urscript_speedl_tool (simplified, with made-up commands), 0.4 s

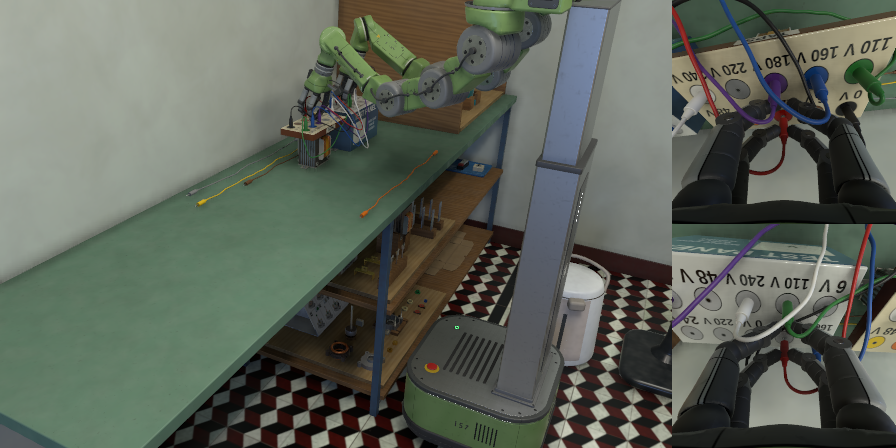R 40 571 2179, -27 95 13, -38 2 -92, 3, tips 18 -10 147, 18 9 147, -18 11 147, -18 -10 147. L -67 575 1973, -26 95 18, -61 -2 -79, 4, tips 18 10 147, 18 -10 147, -18 -10 147, -18 11 147. Base. Camera 742, 1 44 90, 100 -3 0

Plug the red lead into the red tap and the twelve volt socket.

right: speedl(in_tool([0.004, 0.000, 0.010, 0.00, 0.00, 0.00]), a=5)
right: rq_move(255)
right: set_thumb([0.000, 0.010, 0.000])
right: set_index([0.000, -0.008, 0.001])
right: set_middle([0.000, 0.035, 0.028])
right: set_ring([0.000, -0.032, 0.027])
left: speedl(in_tool([0.005, -0.001, 0.010, 0.00, 0.00, 0.00]), a=5)
left: rq_move(254)
left: set_thumb([0.000, -0.008, 0.000])
left: set_index([0.000, 0.008, -0.001])
left: set_middle([0.000, -0.030, 0.020])
left: set_ring([0.000, 0.029, 0.019])
set_base([0.000, 0.000, 0.000])
